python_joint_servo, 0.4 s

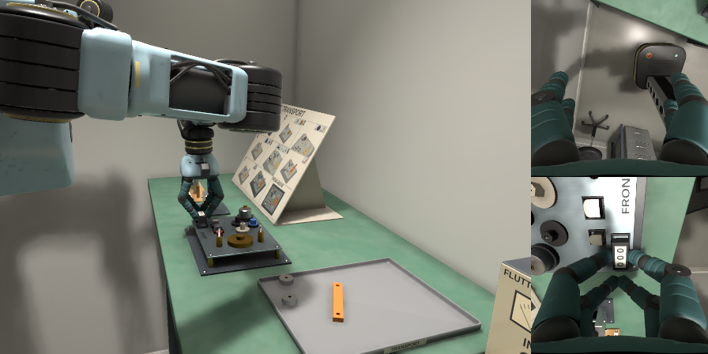R joints 82 -2 -97 80 -97 82 101, 404 100 60, 0 0 -100, -95 30 0, 13, tips 19 -13 130, 19 16 131, -19 4 131, -19 -7 131. L joints 118 103 -88 133 -73 116 -56, 281 382 273, 0 0 -100, 0 -100 0, 112, tips 19 66 131, 19 -66 131, -19 -66 131, -19 66 131. Torso joints 683. Base. Camera 11 -693 373, 57 78 -26, 81 -58 2
right.servo_j([1.425, -0.041, -1.698, 1.398, -1.699, 1.428, 1.764])
right.gripper.move(0.013)
right.move_thumb(0.019, -0.013, 0.130)
right.move_index(0.019, 0.016, 0.131)
right.move_middle(-0.019, 0.004, 0.131)
right.move_ring(-0.019, -0.007, 0.131)
left.servo_j([2.064, 1.797, -1.533, 2.327, -1.277, 2.018, -0.975])
left.gripper.move(0.112)
left.move_thumb(0.019, 0.066, 0.131)
left.move_index(0.019, -0.066, 0.131)
left.move_middle(-0.019, -0.066, 0.131)
left.move_ring(-0.019, 0.066, 0.131)
torso.move(0.683)
base.move(0.000, 0.000, 0.000)

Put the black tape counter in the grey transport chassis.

right.servo_j([1.414, -0.043, -1.708, 1.391, -1.707, 1.417, 1.763])
right.gripper.move(0.000)
right.move_thumb(0.019, -0.003, 0.126)
right.move_index(0.019, -0.001, 0.124)
right.move_middle(-0.019, -0.014, 0.121)
right.move_ring(-0.019, 0.009, 0.122)
